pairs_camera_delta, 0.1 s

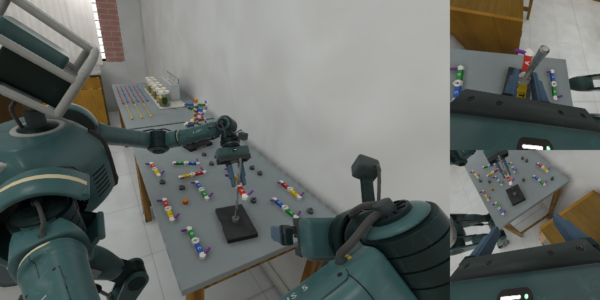R 143 135 393, -6 27 96, 100 2 5, 110. L 45 108 798, 19 94 -29, -95 10 -29, 24. Base. Camera 1429, 4 -89 -46

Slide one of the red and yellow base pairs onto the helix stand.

R: position x=+0 y=+0 z=+0 | L: position x=-2 y=+40 z=+21 rotation rx=+0.0 ry=+0.0 rz=+0.0 grip=-10 | base forward=+0 left=+0 turn_left=+0.0
